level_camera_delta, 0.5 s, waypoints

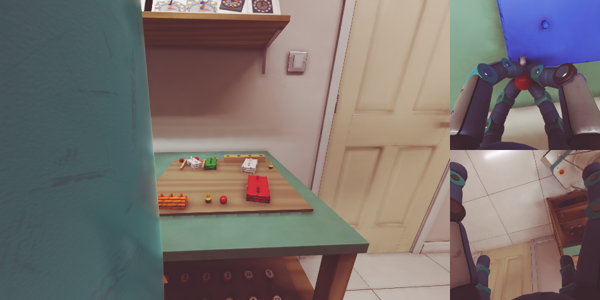R 367 -211 -329, 0 100 0, -51 0 86, 126, tips 0 -73 123, 72 0 123, 0 72 123, -72 0 123. L -474 90 566, -5 100 -1, -77 -5 -64, 10, tips 0 10 122, 12 0 123, 0 -13 122, -12 0 122. Base. Head 60 16. Camera 1036, 0 27 96, 100 0 0

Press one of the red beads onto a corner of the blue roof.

R500500500r500500500 L500513500500500500490t499480486i471499478m497529479r530499478 B500500500 E500500
